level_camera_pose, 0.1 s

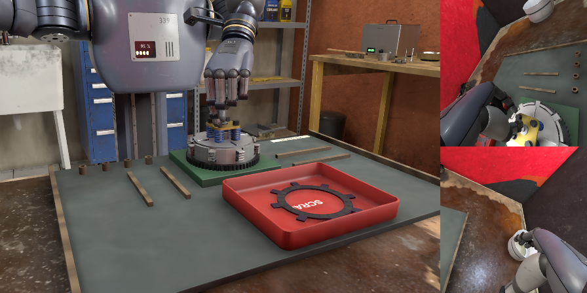R -342 -29 505, 0 100 0, 1 0 -100, 96, tips 15 -12 123, 21 106 124, 4 106 125, -13 107 122, -28 104 102. L 1 155 648, 0 100 0, 30 0 95, 6, tips 15 -32 124, 15 -62 126, 7 -43 74, -10 -40 66, -21 -40 60. Camera 268, 1 31 95, 100 -2 0
R414493376500600500501500400096t500500500i500500500m500500500r500500500l500500500 L500539412500600500530500595006t500500500i500500500m500500500r500500500l500500500

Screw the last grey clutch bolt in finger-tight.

R415493376500600500501500400096 L501539412500600500520500598006
